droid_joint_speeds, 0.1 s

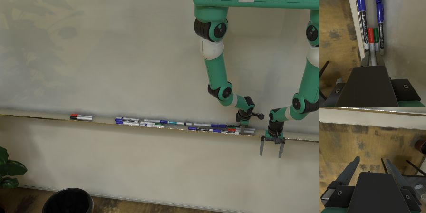R joints -28 -5 55 0 -51 28, 150 -120 705, 0 0 -100, 0 -100 0, 80. L joints -45 7 51 -24 -44 152, 273 28 753, 39 1 -92, 92 4 39, 19. Torso joints 432. Base. Camera -1250 105 1910, 80 20 -56, 21 -98 -4

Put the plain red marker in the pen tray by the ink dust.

[0.01, 0.00, 0.00, 0.00, 0.00, -0.01, 0.00, 0.06, 0.25, -0.63, -0.16, 0.37, 0.17, 0.76, 0.000, 0.000, 0.000, 0.00]
